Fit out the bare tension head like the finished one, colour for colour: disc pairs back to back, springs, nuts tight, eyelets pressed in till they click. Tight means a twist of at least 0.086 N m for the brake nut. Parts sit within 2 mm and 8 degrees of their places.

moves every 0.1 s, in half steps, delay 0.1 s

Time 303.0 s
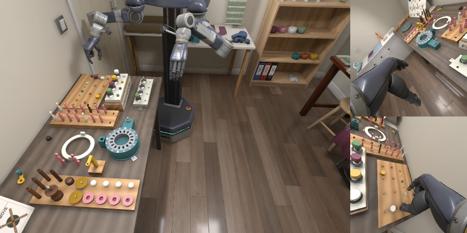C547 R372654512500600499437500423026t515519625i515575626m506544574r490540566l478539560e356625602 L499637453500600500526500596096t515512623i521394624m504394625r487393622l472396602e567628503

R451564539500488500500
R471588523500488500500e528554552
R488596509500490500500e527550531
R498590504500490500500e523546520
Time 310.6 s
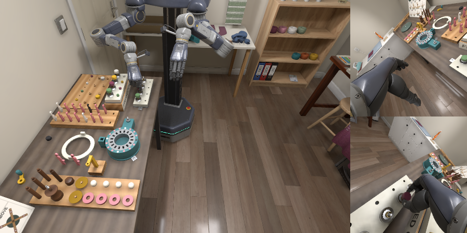C547 R444681476500600500526500403012t515528624i515564626m506545563r490543555l478541551e375636551 L499637453500600500526500596096t515512623i521394624m504394625r487393622l472396602e567628504

R501498503500534500500
R499498502500518500500
hold
hold
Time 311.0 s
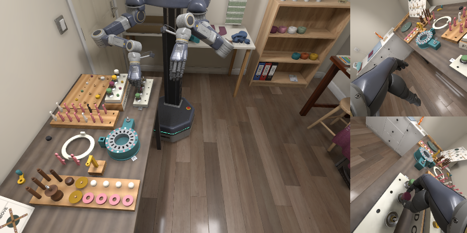C547 R444681476500600500504500400012t515528624i515564626m506545563r490543555l478541551e378637547 L499637453500600500526500596096t515512623i521394624m504394625r487393622l472396602e567628503

R499494506515500501500t501512497i502489497
R497490510529498502500t500504499i500496499
R486490513533494502500t499498500i500499500
R472490517533490502500t499496500i500499499
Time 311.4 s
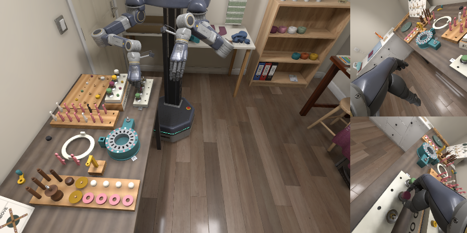C547 R444680477499599513504513401012t516530624i514569626m506545563r490543555l478541551e379634544 L499637453500600500526500596096t515512623i521394624m504394625r487393622l472396602e567628504

R475492525524488502500t500494500i501499499e496484498
R486496529512486500500t500494500i501499499e489490508
R501498528505486498500i501500499m500499505r500498504l500500503
R513498526503486499500t500498500m500499506l500499503
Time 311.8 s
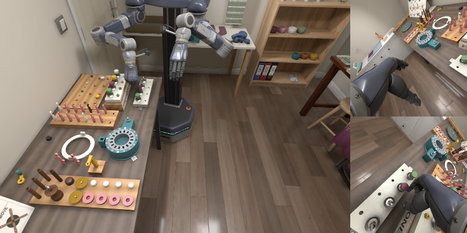C547 R439679482496596527513527405020t515523624i514571626m506545563r490543556l478541551e378631544 L499637453500600500526500596096t515512623i521394624m504394625r487393622l472396602e567628503

R526500519500488500500m500500506r500498507l501498506
R537502511500486500500m500501504r500499504
R541502500501484498500i501504501m500501504l500500503
R533502486500486500500i500508502m500500502r500500502l500500502
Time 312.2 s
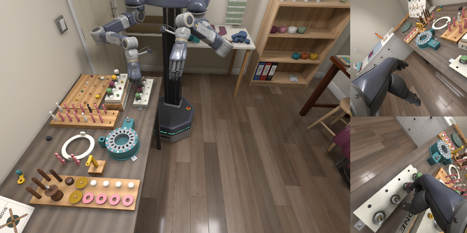C547 R444678485494596527521528406017t515522624i516565624m506544570r490541562l479539557e379631544 L499637454500600500526500596096t515512623i521394624m504394625r487393622l472396602e567628503

R517502477500488500500i500509502m500500502
R501500473500488500500i499508501m500500502r500500502
R484500475500488500500i499505500r500500502l501500501
R474498481500488500500m500499502
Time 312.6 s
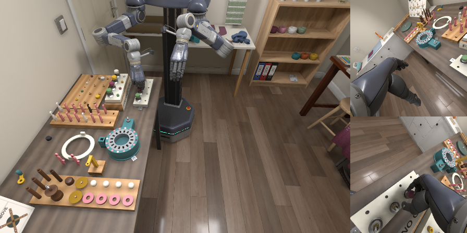C547 R447679480491596527531528409021t515522624i516573626m506544573r490541565l478539559e383631540 L499637453500600500526500596096t515512623i521394624m504394625r487393622l472396602e567628504

R465498490500488500500
R463500500500488500500i499498500e482496515
R469500510500488500500i499496500
R478500520500488500500i500495500
